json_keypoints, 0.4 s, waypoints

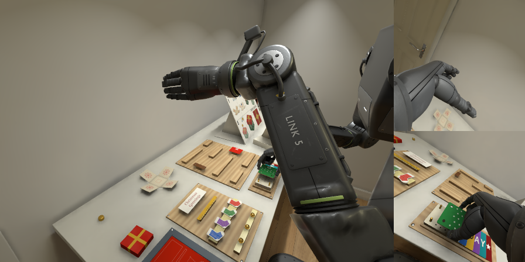R 313 -33 859, 1 24 -97, 100 0 1, 36, tips 12 6 104, 13 73 105, 5 37 59, -8 34 53, -18 33 48. L 492 261 1223, 74 -61 -27, -64 -77 -1, 81, tips 13 10 103, 18 -89 104, 3 -89 105, -11 -90 102, -24 -88 86. Base. Camera 233 619 1296, 49 -76 -42, -84 -55 2
{"right": {"points": [312.3, -60.8, 976.1, 285.2, -32.4, 859.2, 341.6, -32.6, 859.7], "thumb": [11.7, 6.0, 104.3], "index": [13.2, 73.3, 105.2], "middle": [5.2, 36.7, 59.5], "ring": [-8.4, 34.0, 52.7], "little": [-17.6, 33.1, 47.7]}, "left": {"points": [402.5, 334.0, 1255.2, 459.7, 221.9, 1222.2, 523.9, 299.4, 1223.7], "thumb": [12.6, 10.3, 103.3], "index": [17.7, -89.0, 104.3], "middle": [3.3, -89.5, 105.3], "ring": [-10.6, -90.1, 102.1], "little": [-23.7, -87.9, 85.8]}, "base": [0.0, 0.0, 0.000]}

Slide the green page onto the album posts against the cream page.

{"right": {"points": [314.1, -43.9, 971.6, 292.2, -16.6, 855.0, 333.8, -17.1, 854.5], "thumb": [12.1, 8.8, 104.4], "index": [13.4, 70.5, 105.3], "middle": [5.2, 36.7, 59.8], "ring": [-8.4, 34.1, 53.0], "little": [-17.2, 33.1, 47.6]}, "left": {"points": [402.5, 333.9, 1255.2, 459.8, 221.9, 1222.1, 523.9, 299.4, 1223.7]}, "base": [-0.2, 0.0, 0.000]}
